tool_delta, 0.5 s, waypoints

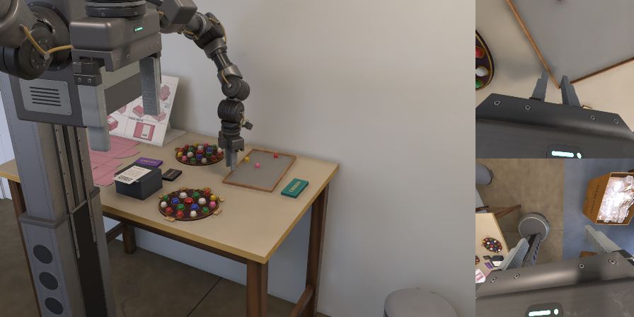R -129 188 510, 0 100 0, -30 0 -96, 110. L -22 726 1510, 0 100 0, 47 0 -88, 26. Base. Camera 779, 0 42 91, 100 0 0

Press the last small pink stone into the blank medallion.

R500500500 L624478509500500512500 B500500500
